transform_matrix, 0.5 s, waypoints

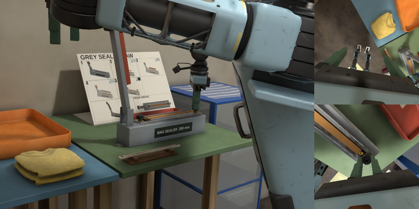R 212 -592 101, 3 1 -100, 18 -98 -1, 24. L 496 20 379, 0 0 -100, 0 -100 0, 110. Base. Camera 177 868 441, 12 -97 -23, -99 -13 4
right matrix: 0.983 0.181 0.029 0.212 0.181 -0.983 0.011 -0.592 0.031 -0.005 -1.000 0.101; gripper: 0.024
left matrix: 1.000 0.000 -0.001 0.496 0.000 -1.000 0.000 0.020 -0.001 0.000 -1.000 0.379; gripper: 0.110
base: 0.000 0.000 0.000

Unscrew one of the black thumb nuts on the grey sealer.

right matrix: 0.214 0.977 0.015 0.208 0.977 -0.214 0.007 -0.594 0.010 0.014 -1.000 0.101; gripper: 0.018
left matrix: 1.000 0.000 0.000 0.496 0.000 -1.000 0.001 0.020 0.000 -0.001 -1.000 0.380
